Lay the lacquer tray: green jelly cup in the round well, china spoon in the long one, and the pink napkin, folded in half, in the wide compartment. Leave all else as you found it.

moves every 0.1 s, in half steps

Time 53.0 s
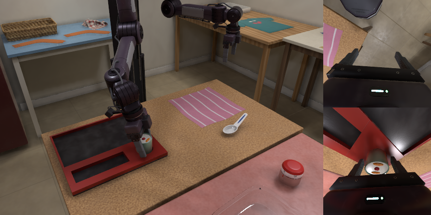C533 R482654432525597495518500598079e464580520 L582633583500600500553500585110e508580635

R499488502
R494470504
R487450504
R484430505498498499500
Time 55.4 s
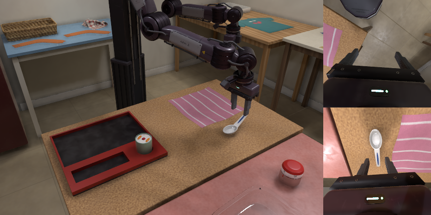C533 R570641468507600506437500578046e490569508 L583633583500600500553500585110e508580635

hold
hold
hold
R501514503
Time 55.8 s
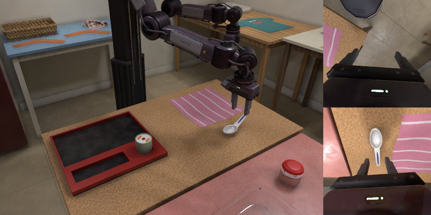C533 R570641468508600506437500577046e490569508 L582633583500600500553500585110e508580635

R504534506
R505550507500498500500
R505558507
R504548506
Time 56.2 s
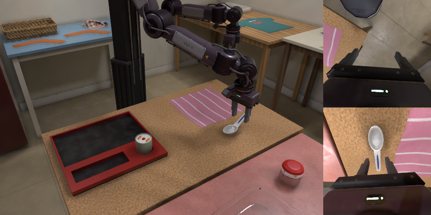C533 R572652470507600506436500577046e493566505 L582633583500600500553500585110e508580635

R500532504
R498514504
hold
hold
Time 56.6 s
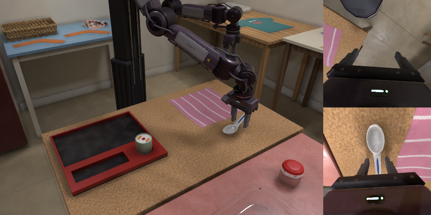C533 R572656470508600506436500577046e495565504 L582633583500600500553500585110e508580635

R497496501500500500460
R499498502500500500460
R499498502500500500460
hold
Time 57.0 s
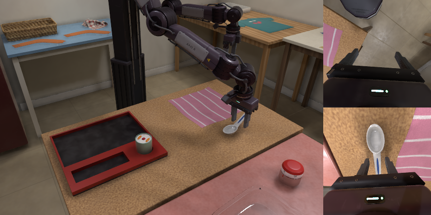C533 R572657470508600506436500577044e495564504 L582633583500600500553500585110e508580635

R497498501501500498460
R497498501501500498471
hold
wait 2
R496498503
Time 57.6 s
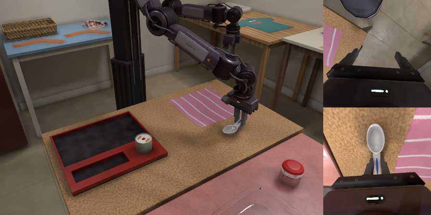C533 R572656470508599507436500577019e495564504 L582633583500600500553500585110e508580635

hold
hold
R497498501500500500500
hold
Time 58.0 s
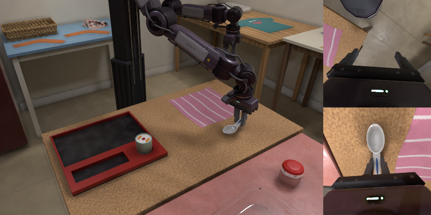C533 R572656470508599507436500577019e495564504 L582633583500600500553500585110e508580635

R497488501
R497472501
R487454498
R469438491e467528521
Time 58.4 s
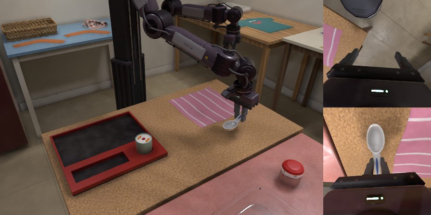C533 R571649469508599506436500577019e492567506 L583633583500600500553500585110e508580635

R444442478
R419460466500502500500
R404474458500504500500
R399478456502504501500
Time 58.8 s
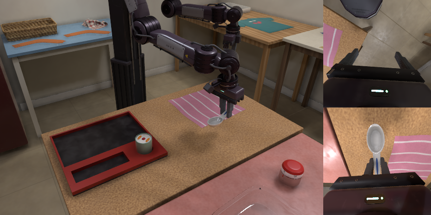C533 R553641461509599506438501578019e480574512 L582633583500600500553500585110e508580635

R401478457
R403480458499502502500
R403478458499504502500
R403478458
